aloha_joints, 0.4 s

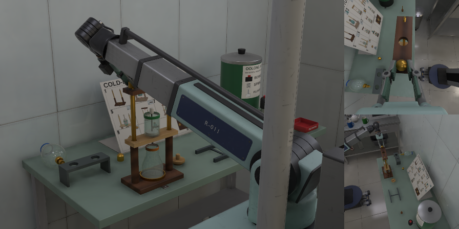R joints -9 109 112 112 -42 -106 -100, 705 -41 387, 7 -64 -76, -99 -10 0, 26. Torso joints 684. Base. Camera -512 799 791, 72 -60 -33, -64 -77 0
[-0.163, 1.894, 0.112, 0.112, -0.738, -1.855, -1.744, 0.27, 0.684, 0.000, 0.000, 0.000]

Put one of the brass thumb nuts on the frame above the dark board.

[-0.155, 1.877, 0.126, 0.126, -0.740, -1.962, -1.582, 0.00, 0.684, 0.000, 0.000, 0.000]
